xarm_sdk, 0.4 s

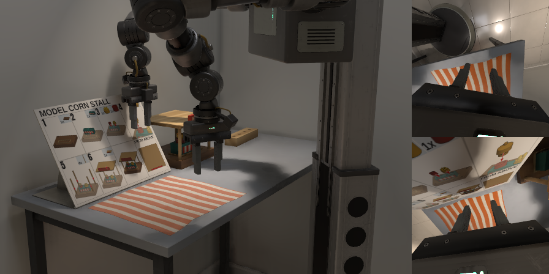R 463 -233 189, -1 0 -100, -76 -64 0, 46. L 315 143 148, 0 0 -100, 95 31 0, 46. Base. Camera 522 1332 519, -16 -96 -23, -99 17 0
right.set_servo_cartesian([463.3, -233.1, 188.9, 179.7, 0.3, -49.9])
right.set_gripper_position(352)
left.set_servo_cartesian([315.2, 142.7, 148.4, -179.8, -0.1, 108.0])
left.set_gripper_position(352)
base.move(0.0, 0.0, 0.0)

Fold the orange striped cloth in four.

right.set_servo_cartesian([482.0, -164.7, 110.0, 180.0, 0.0, -48.2])
left.set_servo_cartesian([314.4, 82.4, 86.9, -180.2, 0.0, 123.6])
